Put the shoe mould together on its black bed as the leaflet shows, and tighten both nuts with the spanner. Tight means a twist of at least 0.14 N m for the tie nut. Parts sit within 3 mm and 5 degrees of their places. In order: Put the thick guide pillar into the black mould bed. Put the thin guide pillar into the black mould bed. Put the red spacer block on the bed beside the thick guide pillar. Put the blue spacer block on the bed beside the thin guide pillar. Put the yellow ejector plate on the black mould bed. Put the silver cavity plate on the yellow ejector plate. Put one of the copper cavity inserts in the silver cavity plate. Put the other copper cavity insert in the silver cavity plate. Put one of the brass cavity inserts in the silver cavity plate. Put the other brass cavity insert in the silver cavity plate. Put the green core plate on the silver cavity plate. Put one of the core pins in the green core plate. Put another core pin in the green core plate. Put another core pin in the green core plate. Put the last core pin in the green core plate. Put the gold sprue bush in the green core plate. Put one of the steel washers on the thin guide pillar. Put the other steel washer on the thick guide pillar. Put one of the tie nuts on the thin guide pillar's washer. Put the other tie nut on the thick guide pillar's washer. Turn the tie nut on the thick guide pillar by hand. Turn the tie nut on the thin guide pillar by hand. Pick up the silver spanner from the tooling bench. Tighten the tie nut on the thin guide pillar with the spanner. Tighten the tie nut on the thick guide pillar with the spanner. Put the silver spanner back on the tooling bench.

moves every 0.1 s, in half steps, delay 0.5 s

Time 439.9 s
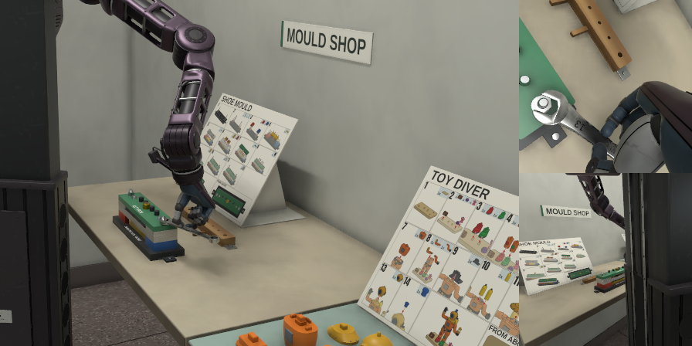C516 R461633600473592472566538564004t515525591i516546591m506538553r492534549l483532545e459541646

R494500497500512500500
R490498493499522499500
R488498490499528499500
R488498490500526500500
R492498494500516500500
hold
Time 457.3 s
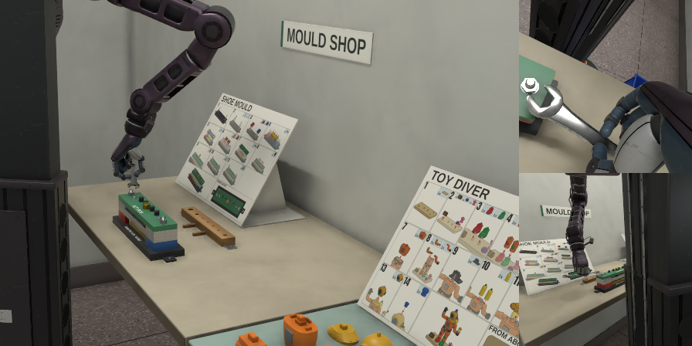C516 R419629679532595505407532485004t515525591i517545591m506538553r492536547l483533544e469531672

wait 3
R494512500499500487500
R493524501498500477500
R493522501498500483500
R494514500
R497508497
R497504494
R499500493
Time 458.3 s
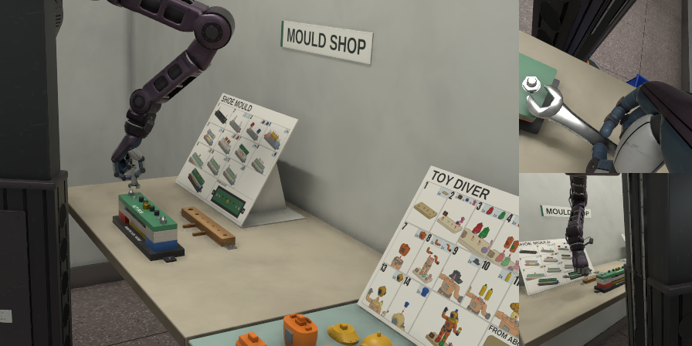C516 R419631679537593504408537485004t515525591i517545591m506538553r492536547l483533544e468536671

R499500493
R497500494
R497500494
R497500491
R499498490
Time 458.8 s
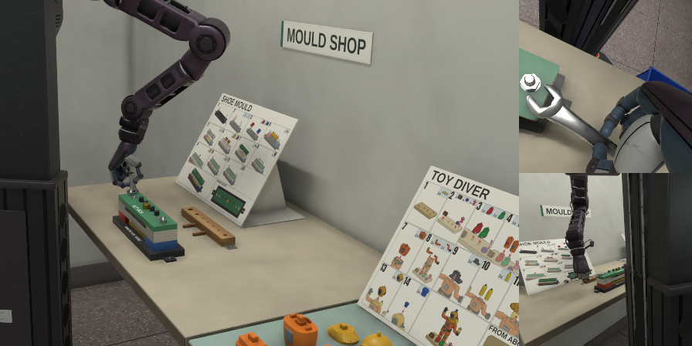C516 R419634678542591504410542485004t515525591i517545591m506538553r492536547l483533544e467538671

R498498489
R498498489
R499498490
hold
hold
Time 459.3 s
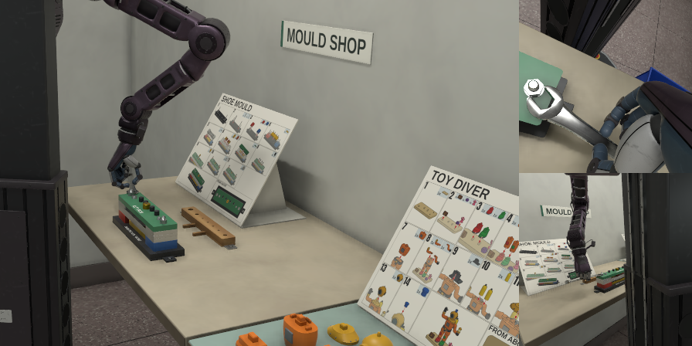C516 R418634677542591504410542485004t514525591i517545591m506538553r492536547l483533544e467538670

hold
R500498503
R500496508
R500496514
R498498516
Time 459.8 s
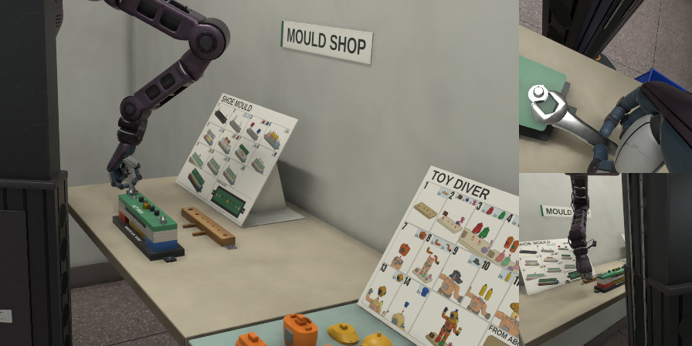C516 R418634676541591504410542485004t514525592i516545591m506538553r492536547l483533544e467538670

R498498516
R498494513
R498490510
R500488506
R499492501
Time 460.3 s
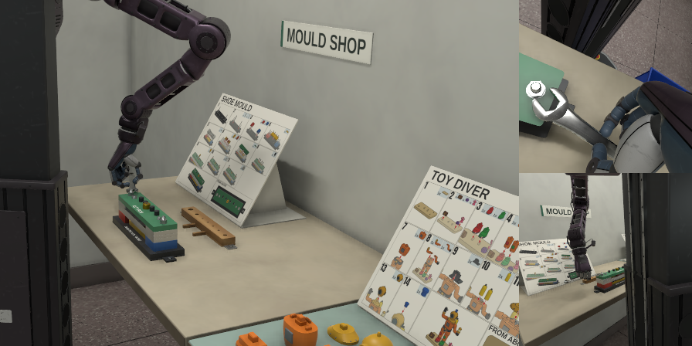C516 R419633678542591504410542485004t515525592i517545591m506538553r492536547l483533544e467538670

hold
hold
hold
hold
hold
